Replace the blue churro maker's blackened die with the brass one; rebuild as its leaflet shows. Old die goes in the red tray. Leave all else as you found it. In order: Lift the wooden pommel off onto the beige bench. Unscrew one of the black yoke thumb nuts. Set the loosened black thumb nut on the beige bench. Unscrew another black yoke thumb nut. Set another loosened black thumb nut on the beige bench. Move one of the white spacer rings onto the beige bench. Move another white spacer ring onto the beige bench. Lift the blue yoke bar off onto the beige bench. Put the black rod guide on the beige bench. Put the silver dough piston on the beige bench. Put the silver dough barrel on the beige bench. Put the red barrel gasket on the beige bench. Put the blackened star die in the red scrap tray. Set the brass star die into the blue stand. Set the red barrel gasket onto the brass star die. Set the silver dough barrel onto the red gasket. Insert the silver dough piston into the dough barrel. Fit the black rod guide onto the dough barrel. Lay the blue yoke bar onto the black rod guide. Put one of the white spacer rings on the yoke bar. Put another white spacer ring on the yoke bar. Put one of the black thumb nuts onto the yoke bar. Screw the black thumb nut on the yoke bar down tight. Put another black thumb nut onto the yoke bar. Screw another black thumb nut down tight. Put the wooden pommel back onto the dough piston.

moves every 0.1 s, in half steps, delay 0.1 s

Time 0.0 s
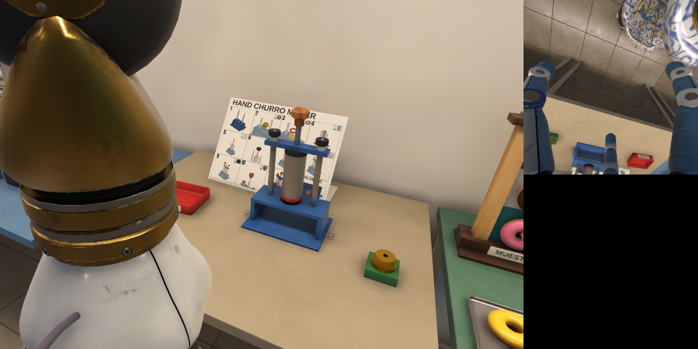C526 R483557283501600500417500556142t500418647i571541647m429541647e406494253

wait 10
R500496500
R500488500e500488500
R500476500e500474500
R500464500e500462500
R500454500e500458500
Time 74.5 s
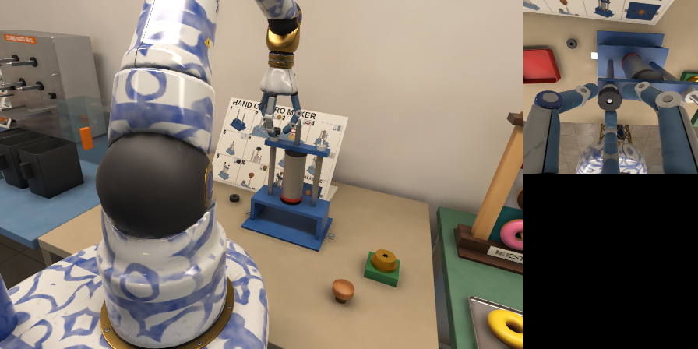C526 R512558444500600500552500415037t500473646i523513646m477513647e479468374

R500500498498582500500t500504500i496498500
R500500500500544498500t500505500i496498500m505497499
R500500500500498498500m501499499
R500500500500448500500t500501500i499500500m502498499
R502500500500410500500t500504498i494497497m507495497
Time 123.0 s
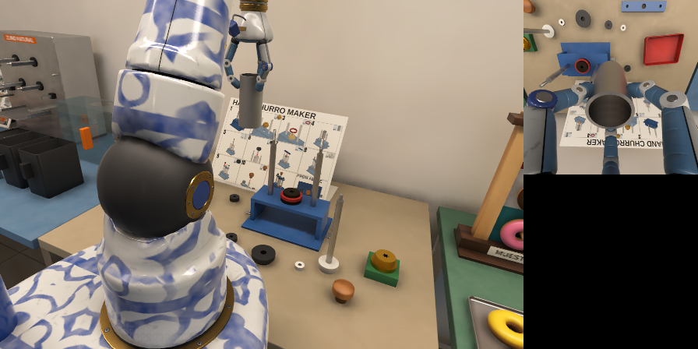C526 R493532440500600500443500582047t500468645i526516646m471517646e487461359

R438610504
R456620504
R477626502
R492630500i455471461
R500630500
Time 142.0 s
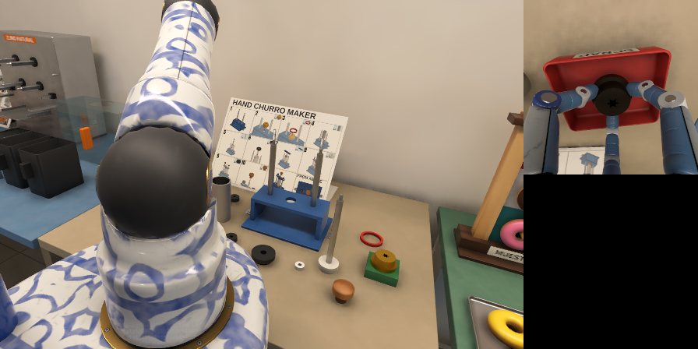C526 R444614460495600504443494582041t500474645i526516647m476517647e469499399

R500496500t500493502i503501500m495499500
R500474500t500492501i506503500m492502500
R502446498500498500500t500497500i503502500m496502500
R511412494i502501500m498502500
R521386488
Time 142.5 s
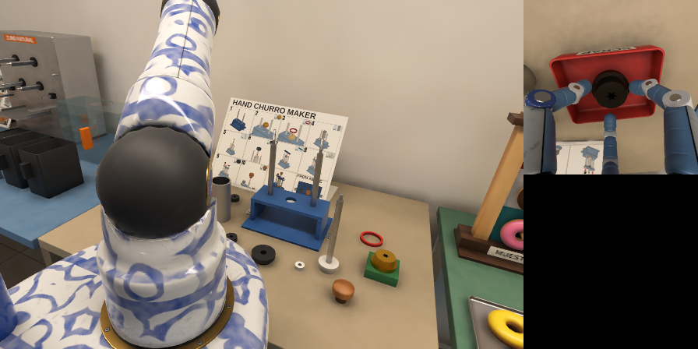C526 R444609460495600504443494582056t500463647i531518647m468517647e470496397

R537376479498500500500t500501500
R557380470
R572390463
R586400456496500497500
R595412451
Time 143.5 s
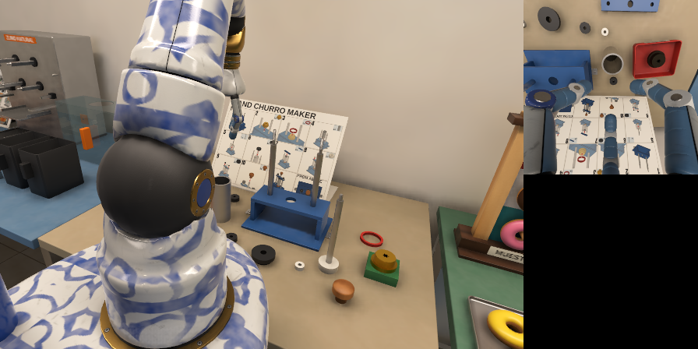C526 R483557440497600504443495582056t500464647i531518647m468518647e487462362

R620466438496500497500
R622472438
R625482437
R625492437
R623504436
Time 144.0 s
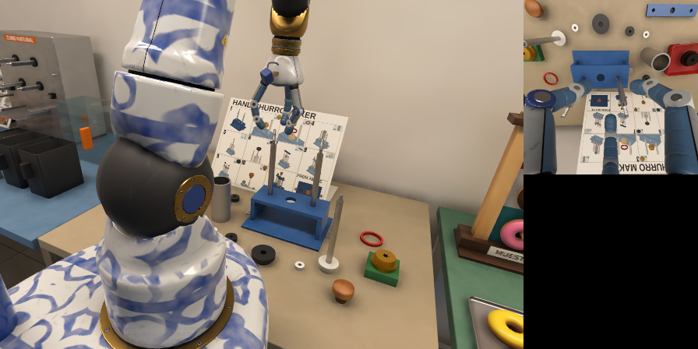C526 R516549423498600503443496582056t500464647i531518647m468518647e491457349

R623514436496500497500
R620526438
R617538442
R611556444
R604570447498500498500
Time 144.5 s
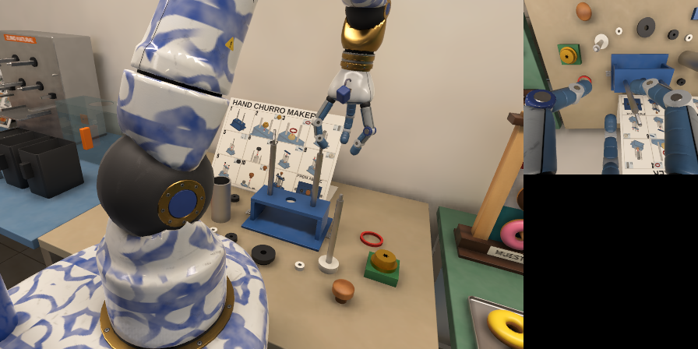C526 R548554406498600501442498582056t500464647i532518647m468518647e501460347

R593586453
R579602459
R563616468
R547622477
R531616486
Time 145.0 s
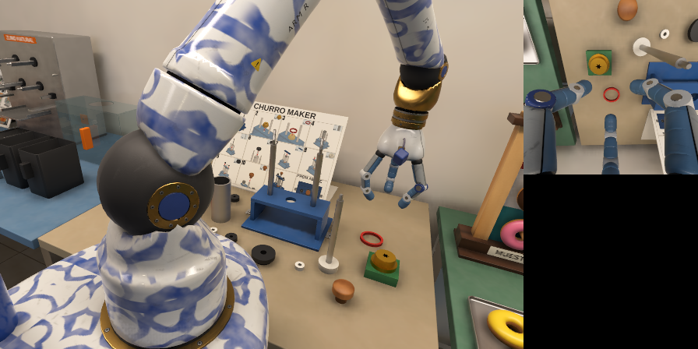C526 R572578394498600500442499582056t500464647i531518647m468518647e520470351

R516604493
R507578497
R500550500
R498524502
R498508502498500498500
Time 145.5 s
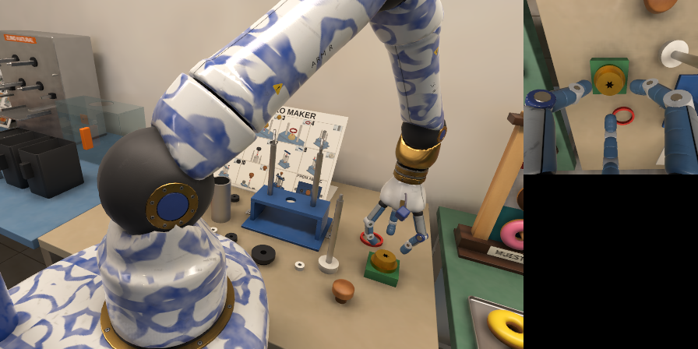C526 R577602392499600500443499582056t500464647i532518647m468518647e531482356

hold
hold
R500500500
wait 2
R500502500
hold
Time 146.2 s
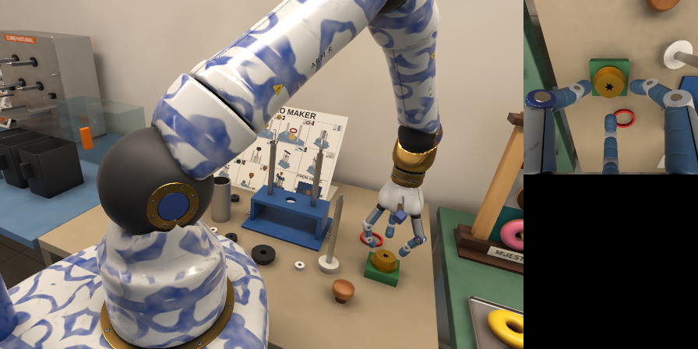C526 R577604392500600500443500582056t500464647i532518647m468518647e531483357

hold
hold
R502520498
R502542498
R502548498
R500538500t500503500i497498500m502499500
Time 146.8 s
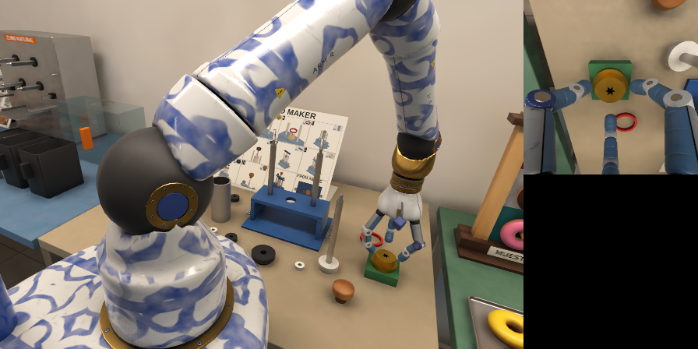C526 R577608391500600500442500582056t500464647i532518647m468518647e533486358

R500522500t500505500i495497500m504498500
Rt500505500m504498500
Rt500505500i495497500m504498500
Rt500505500i495497500m504498500
Rt500500499i495497500m504497500
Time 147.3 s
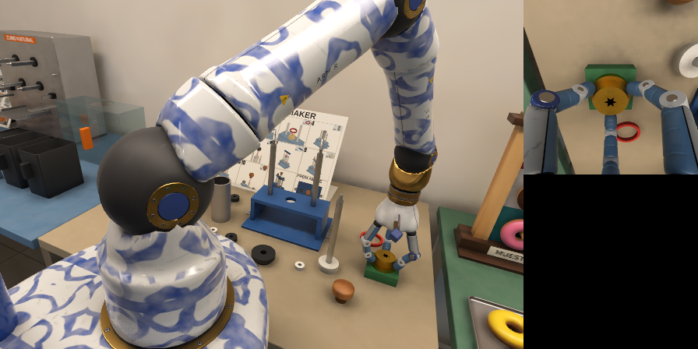C526 R577614391500600500443500582046t500469647i527515647m472516647e535489359

Rt500499500i500500499m504497500
Rt500511497i488493495m511494496
Rt500529488i468482481m530483482
Rt500541475i454474462m544475463
Rt500543471i452472455m547473456
Rm546473458
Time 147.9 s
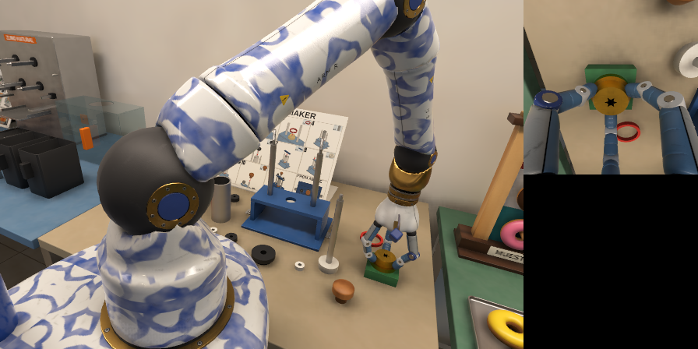C526 R577614391500600500443500582040t500472646i524515646m476514646e535489359

Rt500541473
hold
Ri454470456
hold
hold
R500496500
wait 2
R500472500
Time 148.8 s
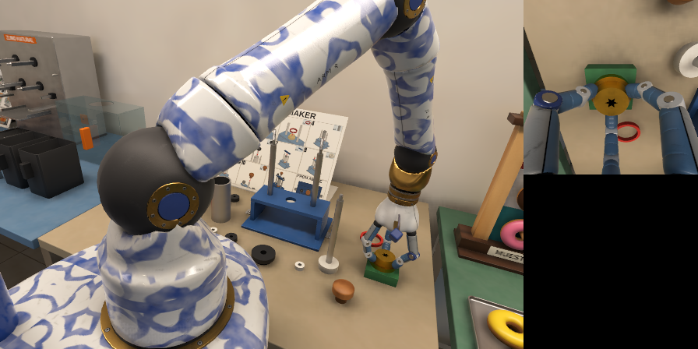C526 R577614391500600500443500582039t500473646i524515646m476515646e535489359

R498442500
R496410501
R493386507
R483372515
R473366523
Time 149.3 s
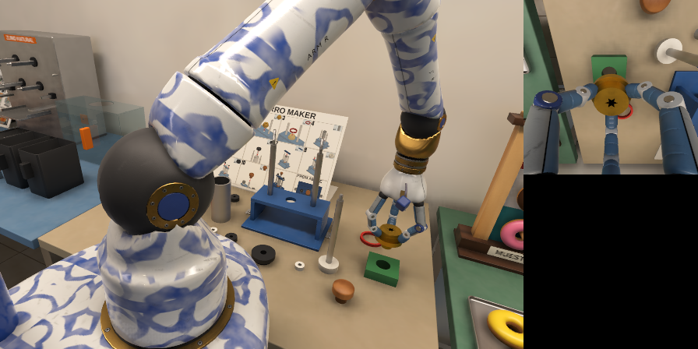C526 R576593392500600500443500582039t500473646i524515646m476515646e528479355

R463368531
R453374540
R443382550
R438388557
R428398563
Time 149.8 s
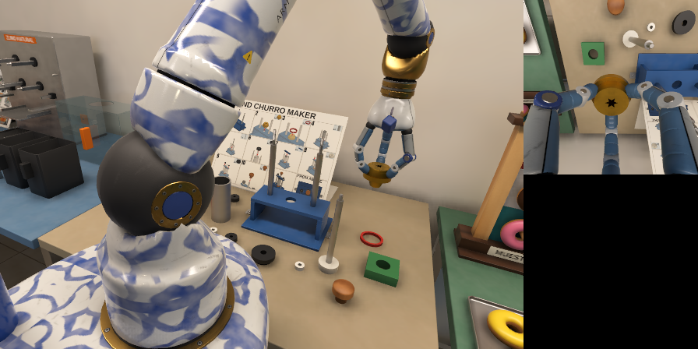C526 R564560403500600500442500582039t500473646i524515646m476515646e512465350

R421408570
R413424579
R408442582
R408472582
R416504575
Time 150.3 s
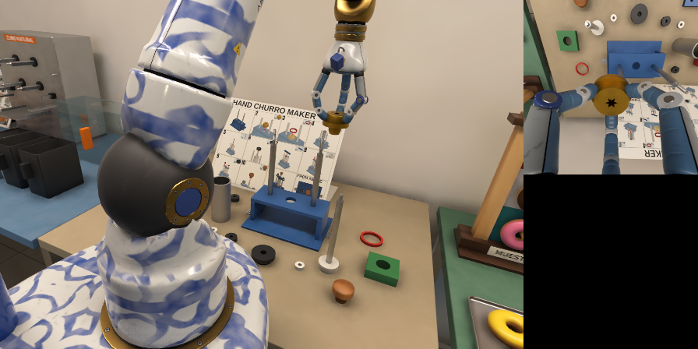C526 R542540423500600500442500582039t500473646i524515646m476515646e501462353

R428544563502500500500
R444576548
R466604530
R483620515
R493622505t500540474i454469456m545472458
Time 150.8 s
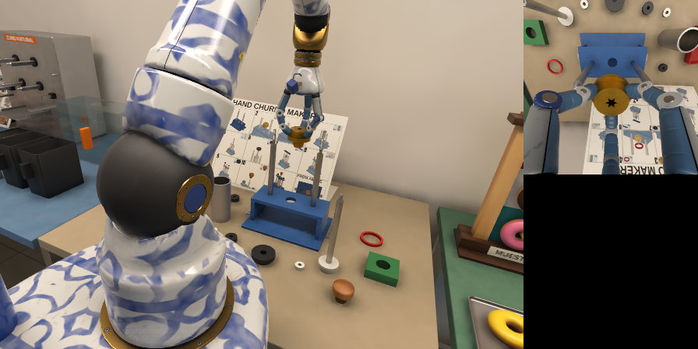C526 R526559437500600500443500582039t500473646i524515646m476515646e500466364

R498614500
R500606498
R502596498
R502572498
R502546498
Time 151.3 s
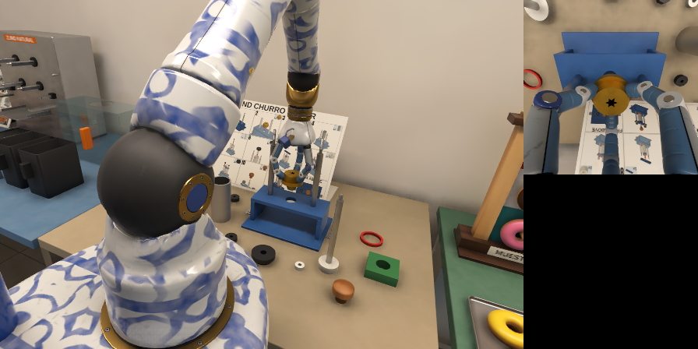C526 R526588437500600500443500582039t500473646i524515646m477515646e505476374

R501522496
hold
hold
hold
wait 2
R500500500
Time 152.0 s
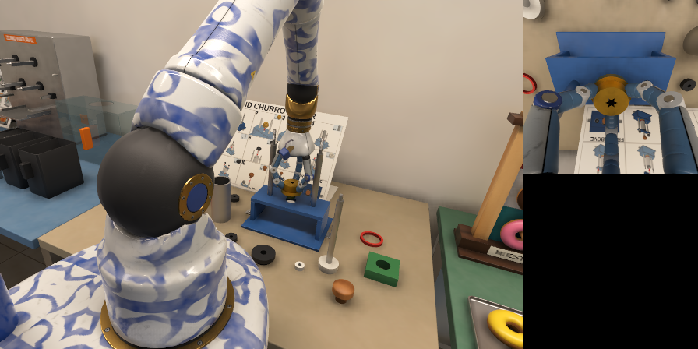C526 R526593437500600500443500582039t500473646i524515646m477515646e506478376

R500502500
R500504500
R500506500
R500508500
R500508500
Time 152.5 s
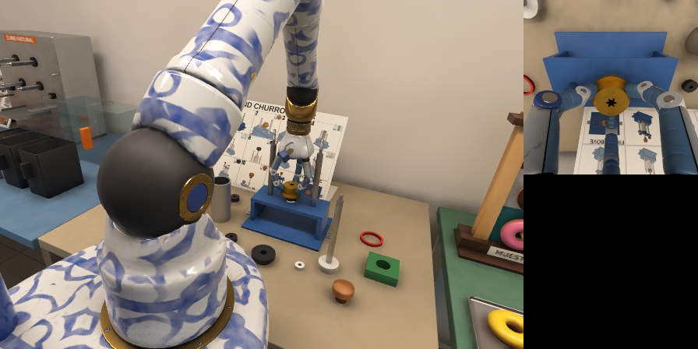C526 R526595437500600500443500582039t500473646i524515646m477515646e507479377

R500508500
R500508498
R500506498
R500506500
R500508500
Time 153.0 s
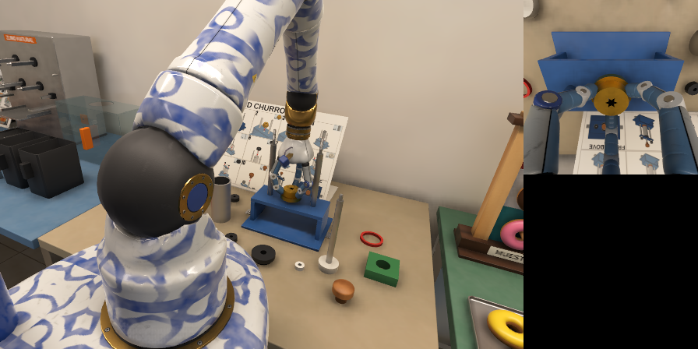C526 R526598437500600500443500582039t500473646i524515646m477515646e507481378

R500510500t500532482i461475470m537476472
Rt500512496i485489494m515491494
Rt500499500i500500501m500500501
R500500500t500499500i501500500m500501500
Rt500499499i501501499m499501499
Rt500499499i501501499m499501499
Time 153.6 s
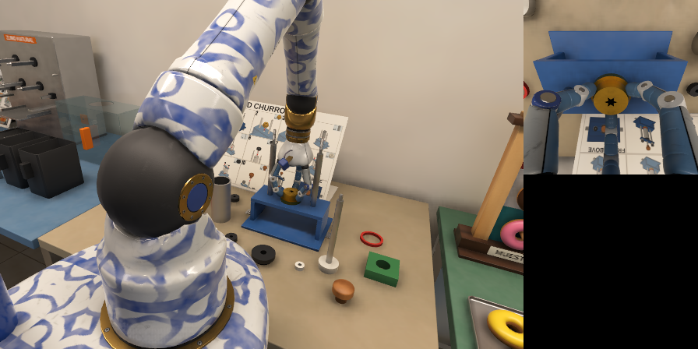C526 R526600437500600500443500582044t500470646i526516647m474516647e508482379

Rt500496500i504502500m497502500
Rt500495500i505502500m496502500
Ri503501500
R500492498t500499500m498500500
R500468498
R500438500
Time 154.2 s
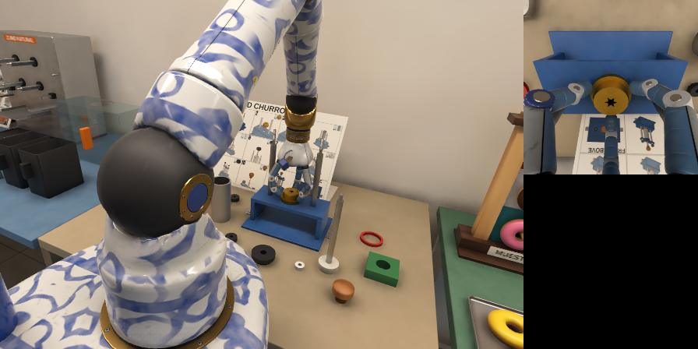C526 R526599437500600500443500582054t500465646i530518646m470518646e507482379

R500402500
R500376500
R500362498
R502362498t500495500i504502500m496502500
R506376499t500492500i506503500m494504500
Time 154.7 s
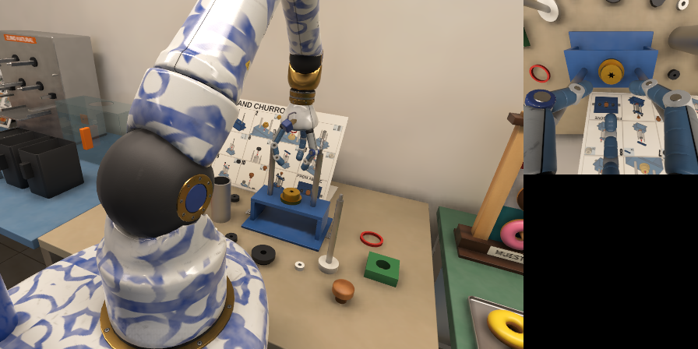C526 R526573437500600501443499582053t500466646i530518646m470517646e502470369

R521396496
R552418486
R584440478
R614472469
R627506466
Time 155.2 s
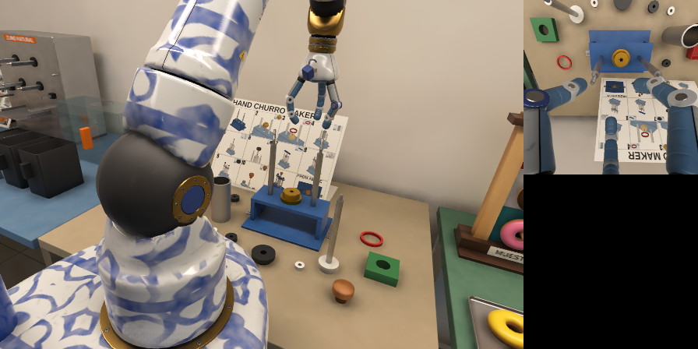C526 R536547434500600501443499582067t500458646i536521646m464521646e502466361

R625542465
R614570469
R599596475
R582614479
R565624482
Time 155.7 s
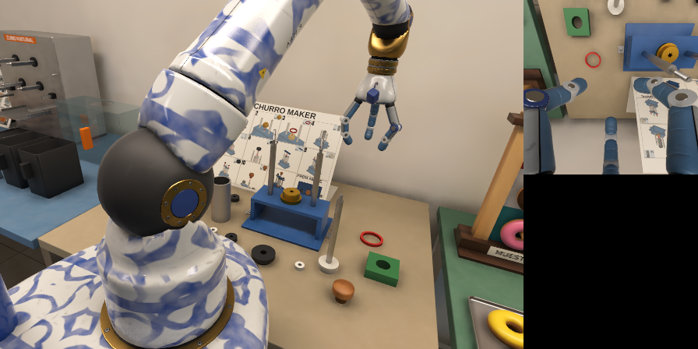C526 R567559425499600500442500582067t500458646i536521646m464521646e518476364

R547632487
R534636490
R524636494
R515624497
R507604497
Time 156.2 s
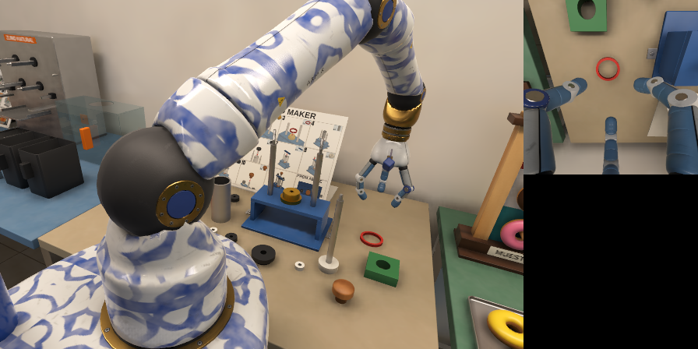C526 R580594422499600500443500582067t500458646i536521646m464521646e531493369

R502576500
R500548500
R500522500
hold
hold
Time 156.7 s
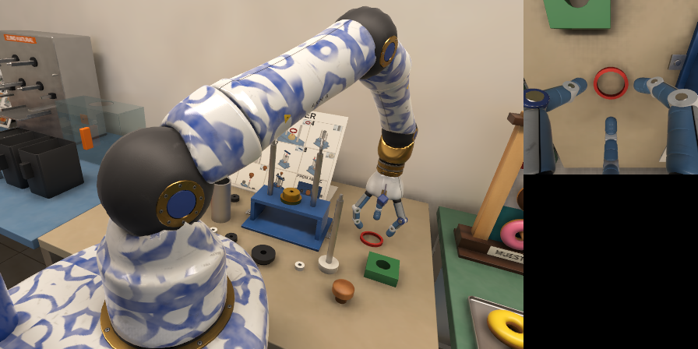C526 R581612422500600500443500582067t500458646i536521646m464521646e535503372

R498520502
R498540502
R500544500
R500536500t500502500i498499500m502498500
R500522500t500504500i496498500m504497500
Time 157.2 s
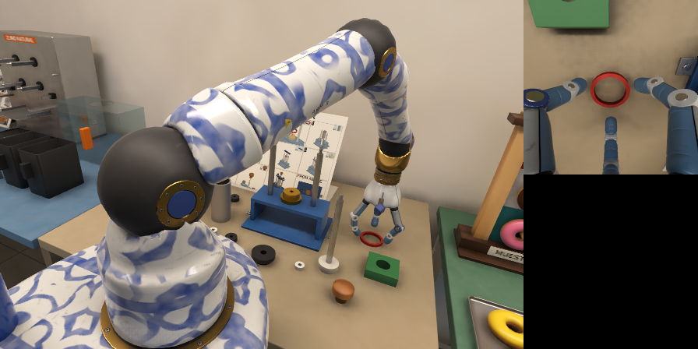C526 R581619422500600500443500582067t500458646i536521646m464521646e536507374

hold
Rt500504500i496498500m504498500
Rt500504500i496498500m504498500
Ri496498500m504498500
Rt500504500i496498500m504498500
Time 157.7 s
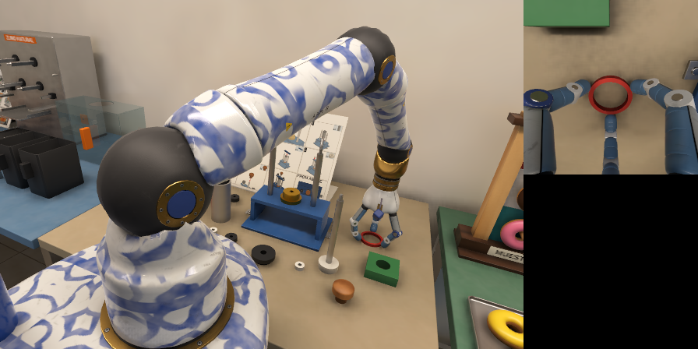C526 R581622422500600500443500582056t500463646i531518647m469518646e536509374

Rt500500501i499499500m501499500
hold
Rt500499500
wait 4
R500502500
hold
hold
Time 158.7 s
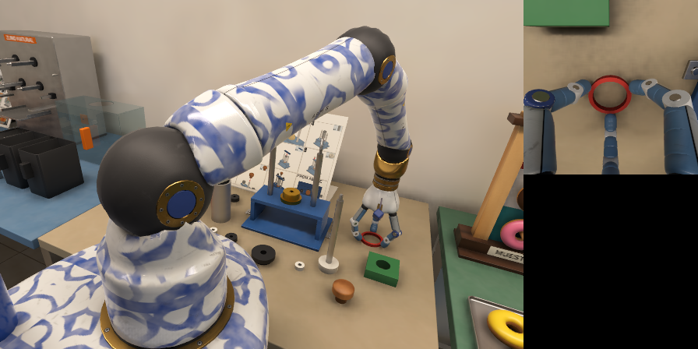C526 R581622422500600500443500582055t500463647i531517647m470517647e536509374

R500476500
R500448500
R500420500t500501500i498499500m501500500
R498402500
R494408499t500505500i496498500m504498500
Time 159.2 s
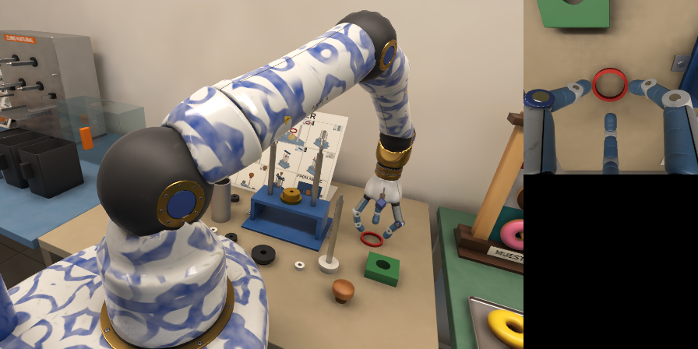C526 R581612422501600501443500582054t500463647i530517647m470517646e535503372

R496450499i495498500
Rt500505500i495498500m504498500
Rt500505500i495497500m504498500
R500498500500500500500t500505500i496497500m504498500
Rt500505500i496497500m504497500
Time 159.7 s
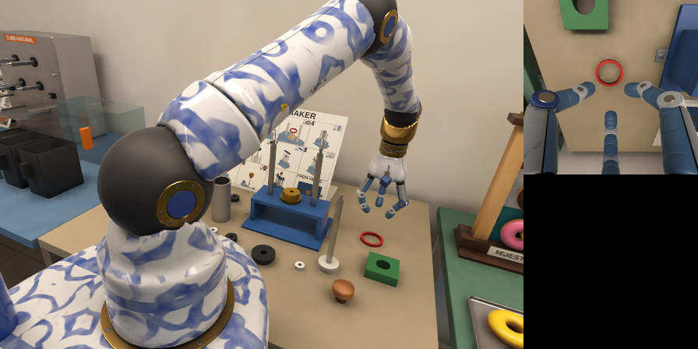C526 R580600422500600500443500582042t500470647i524514647m475515646e532496370

Rt500505500i495497500m504497500
Rt500505500i495497500m504497500
Rt500505500i495497500m504498500
Rt500505500i495497500m504498500
Rt500505500i495497500m504498500
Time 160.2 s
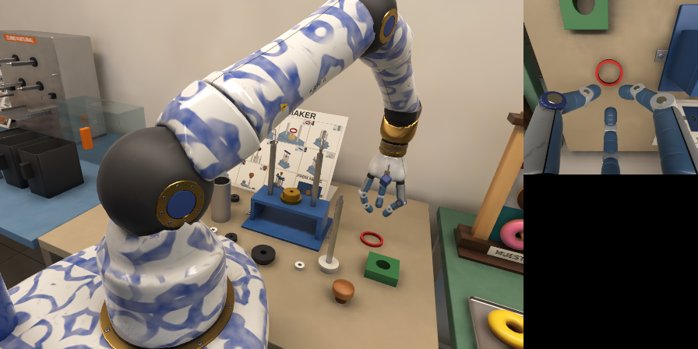C526 R580600422500600500443500582027t500478647i517510647m481511647e532496370

Rt500505500i495497500m504498500
Rt500505500i495497500m504498500
Rt500505500i495497500m504498500
Rt500505500i495497500m504497500
Rt500505500i495497499m504497500
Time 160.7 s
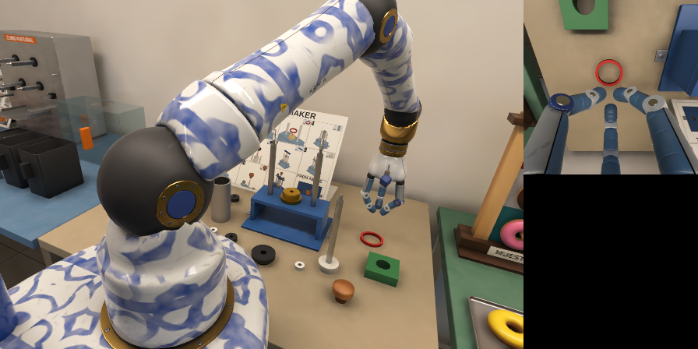C526 R580600422500600500443500582012t500485647i510506647m486508647e532496370

Rt500505500i495497499m504497500
Rt500505500m505498500
R500502500t500496500i506504500m498502500
R500504500t500489500i512507500m492505500
R500504500t500484500i516509500m487507500
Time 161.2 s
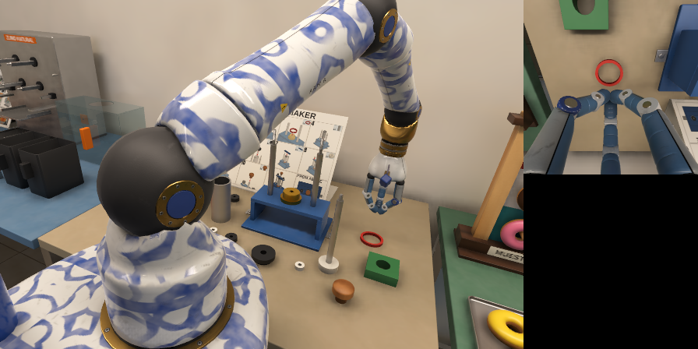C526 R580600422500600500443500582002t500490647i506504647m491505647e532496370

R500506500t500482500i517510500m484509500
R500508498t500482500i517510500m483509500
R500508498t500483500i516509500m484510500
R500506500
R500506500
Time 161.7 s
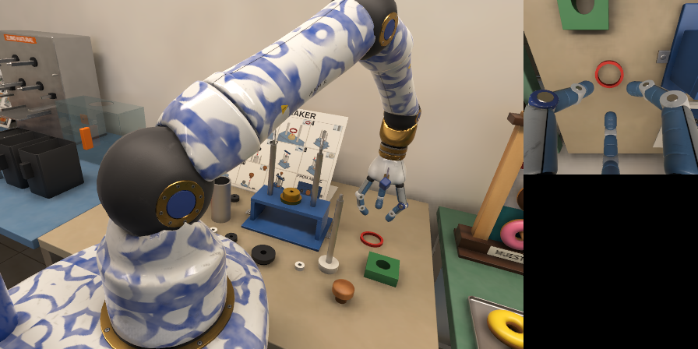C526 R580602422500600500443500582054t500464647i530517647m470517647e533497370

R500506500m497501500
R500506498
R500506500
R500506500
R502506500
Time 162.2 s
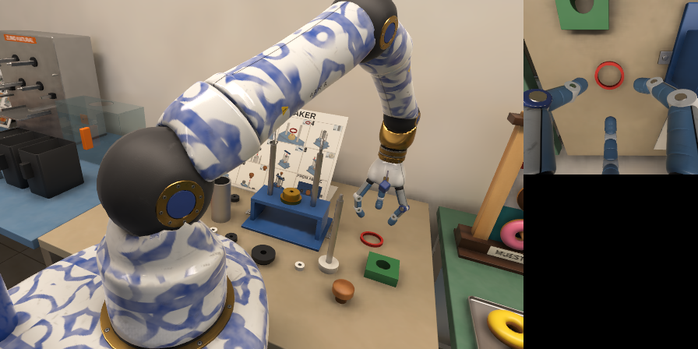C526 R581604422500600500443500582067t500458647i536521647m464521647e533498371

R502506498
R500506498
R500506500
R500506500
R502506500
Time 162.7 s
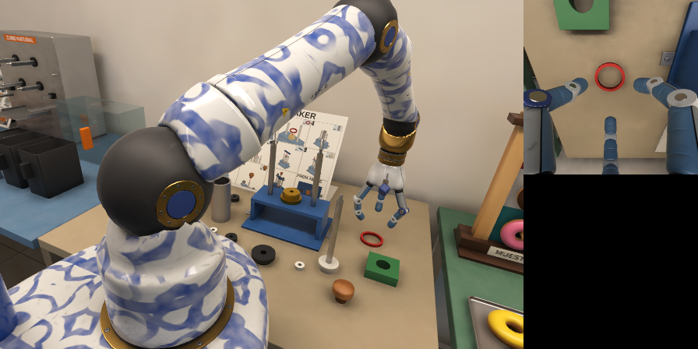C526 R581606422500600500443500582067t500458647i536521647m464521647e533499371

R502506500
R500506500
R500506500
R500508498
R500508498
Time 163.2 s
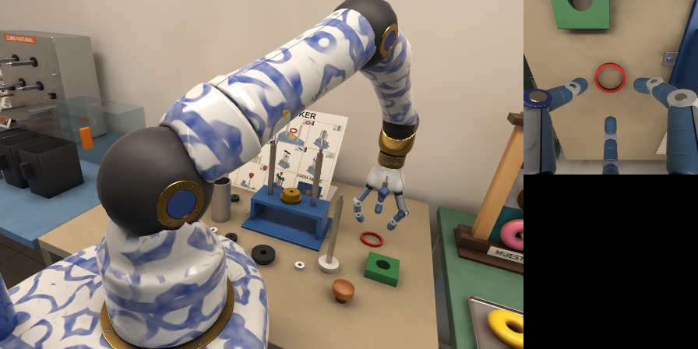C526 R581607422500600500443500582067t500458647i536521647m464521647e534500371

R500508500
R500510500
R502512500
R502510500
R500510500
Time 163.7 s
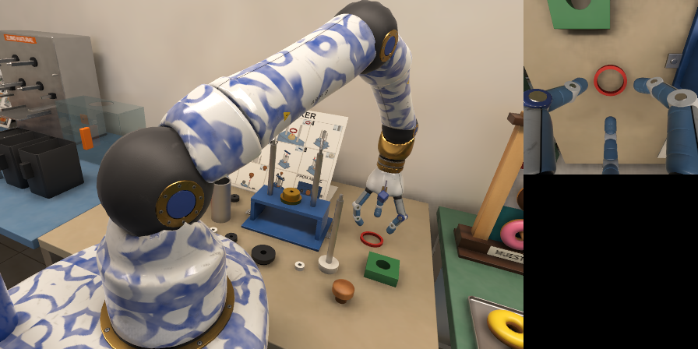C526 R581610422500600500443500582067t500458647i536521647m464521647e534502372

R500512500
R500512500
R500508500
hold
hold
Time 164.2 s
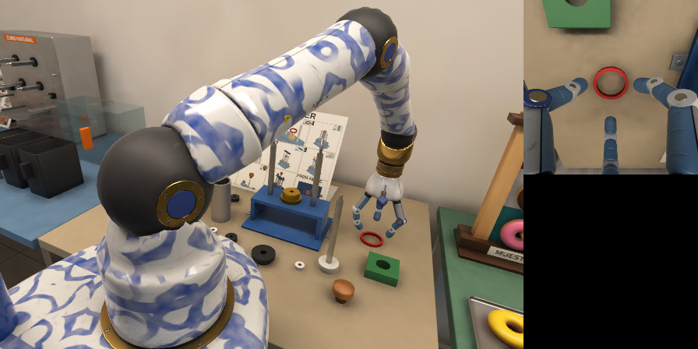C526 R581613422500600500443500582067t500458647i536521647m464521647e535503372

R500520498500500502500
R498540498
R498544498
R500534500t500504500i497498500m503499500
R500520500t500506500i496497500m505498500
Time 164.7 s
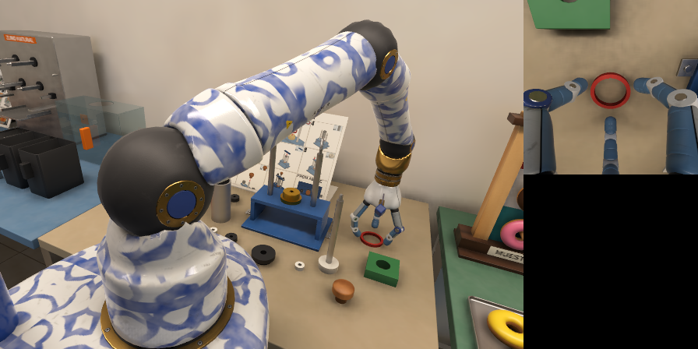C526 R581620421499600500443500582067t500458647i536521647m464521647e536508373

Rt500506500i496497500m505497500
Rt500506500i495497500m505497500
Rt500506500i495498500m505497500
Rt500502499i498499499m502499499
hold
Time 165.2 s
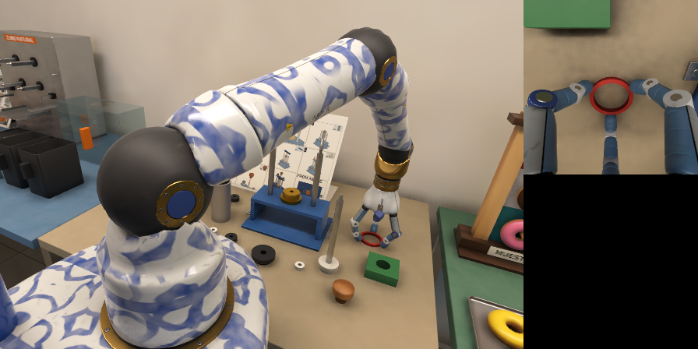C526 R581622421500600500443500582055t500466647i531518647m469518647e537510374

hold
R500500500
hold
hold
R500476500
R500448500
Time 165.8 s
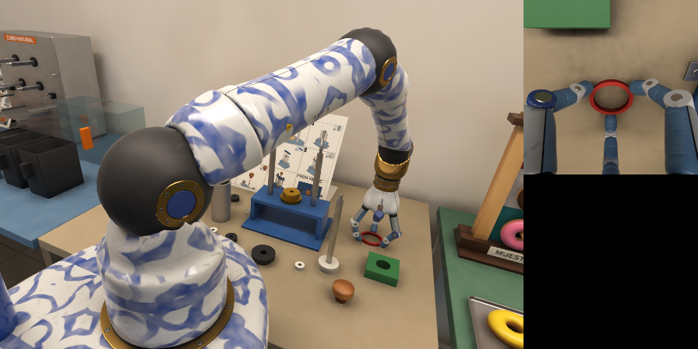C526 R581622421499600500443500582054t500466646i531518646m469518646e537510374

R500420500
R498404500i500499500
R494384501
R485370503
R474366507i499500500
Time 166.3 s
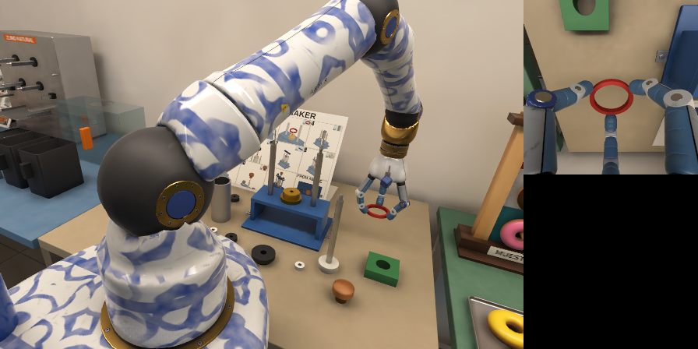C526 R580597421500600501443500582054t500466646i531517646m469518646e532496370

R465368511
R452370515498500502500
R442376517
R427384520
R416394524
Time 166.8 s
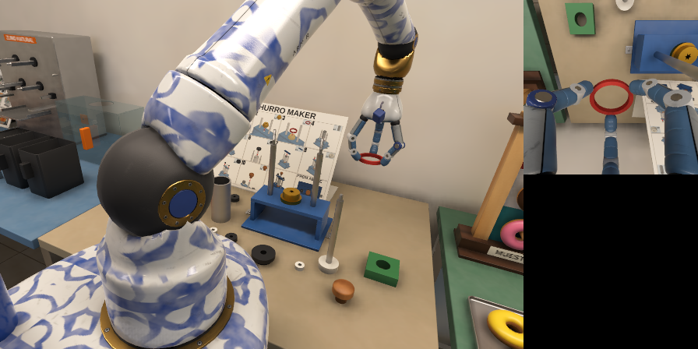C526 R568562425500600500443500582054t500466646i531517646m469518646e520478364

R401410527
R390428531
R386460531
R390494529
R407534527
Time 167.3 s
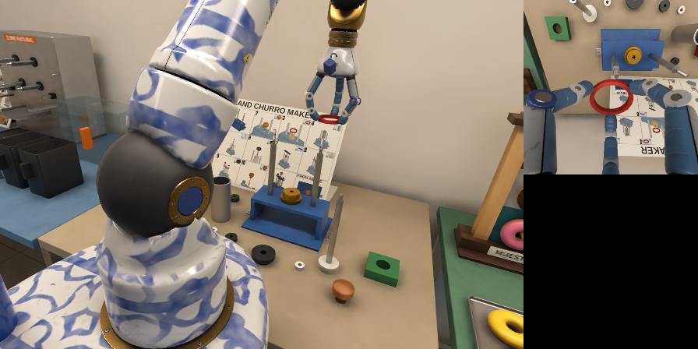C526 R541544433500600500443500582054t500466646i531518646m469518646e505467361

R427568520500500500500
R453598513
R475616505
R491618502
R498614500
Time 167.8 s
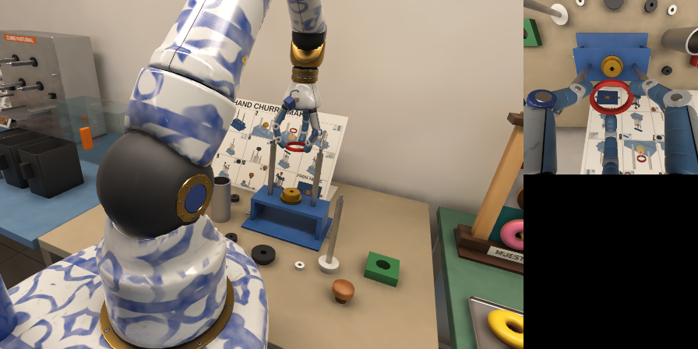C526 R526568437500600499443500582054t500466646i531518646m469518646e501468366

R500606498
R500596500
R500574500
R500550498
R500524498
